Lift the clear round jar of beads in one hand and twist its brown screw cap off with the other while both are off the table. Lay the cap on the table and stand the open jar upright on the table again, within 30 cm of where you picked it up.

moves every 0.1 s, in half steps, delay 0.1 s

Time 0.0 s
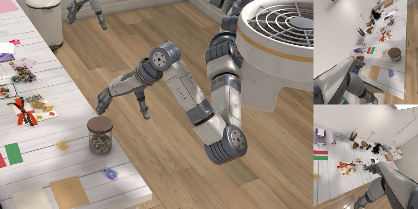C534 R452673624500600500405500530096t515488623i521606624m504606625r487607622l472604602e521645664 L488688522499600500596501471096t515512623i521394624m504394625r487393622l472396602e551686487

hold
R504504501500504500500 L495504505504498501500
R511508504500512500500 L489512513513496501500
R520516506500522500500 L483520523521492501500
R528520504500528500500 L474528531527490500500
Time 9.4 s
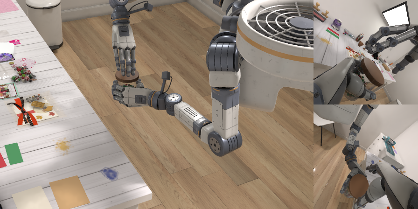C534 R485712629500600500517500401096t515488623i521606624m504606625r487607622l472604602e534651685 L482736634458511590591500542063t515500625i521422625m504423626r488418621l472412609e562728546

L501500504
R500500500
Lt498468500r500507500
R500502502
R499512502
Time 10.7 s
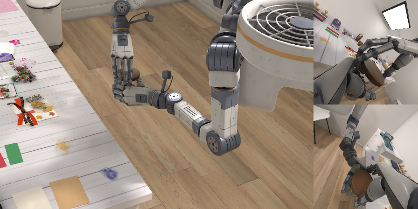C534 R484722631500600500515500401095t515492624i521601626m504602625r488602622l472601604e533657684 L482736634459511590591500542063t515500625i521422625m504423626r487418622l472412609e562728546

Rt500504500i500496500m500495500r500495500l500496502
hold
Rt500504500i500497500m500495500r500495500
Rt500504500i500497500m500495500r500495500l500498501
Rt500504500i500496500m500495500r500495500l500498501
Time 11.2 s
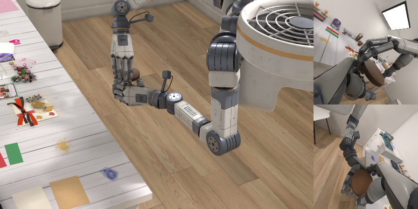C534 R484722631500600500515500401085t515497625i521597626m504596625r488596622l472598606e533657684 L482736634459511590591500542063t515500625i521422625m504423626r487418622l472412609e562728546

Rt500504500m500495500r500495500l501497501
Rt500504500i500502500m500495500r500495500l501496502
Rt500501500i500501500m500499500r500497500l500495502
Rt500515501i500492501m500497500
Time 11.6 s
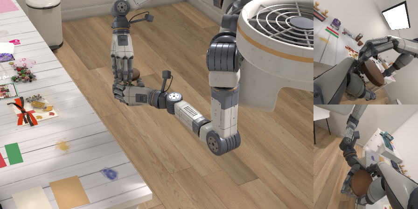C534 R484722631500600500515500401079t515500624i521596626m504592625r488590622l473594608e533657684 L482736634459511590591500542063t515500625i521422625m504423626r487418622l472412609e562728546

Rt501530499i500483501m500492500l500498501
Rt502541495i499478500m500488499
Rt503539495
Ri499478500m500486499r500499500l500499500
hold
Lt499469500i499519497r501507499l500504501
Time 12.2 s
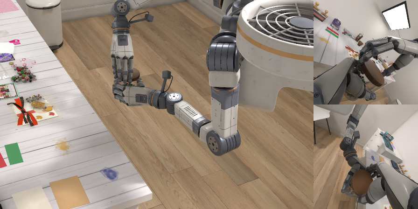C534 R484722631500600500515500401075t514504625i521595626m504592625r488589622l472590609e533657684 L482736634459511590591500542063t515500625i521422625m504423626r487418622l472412609e562728546

hold
hold
R500500498500488500500
R500500498500474500500
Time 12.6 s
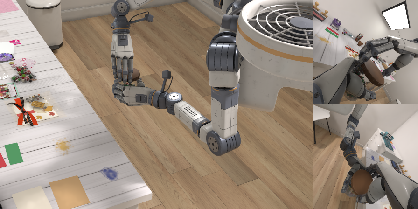C534 R484722631500600500519500402074t516504625i521595626m503592625r488588622l472590609e532657684 L482736634459511590591500542062t515500625i520422625m504423625r488419622l472412609e562728546

R501500498500466500500
R501500498500462500500
R501500496500460500500t495538494i501477500
R503500497500458500500t491537494m503489498
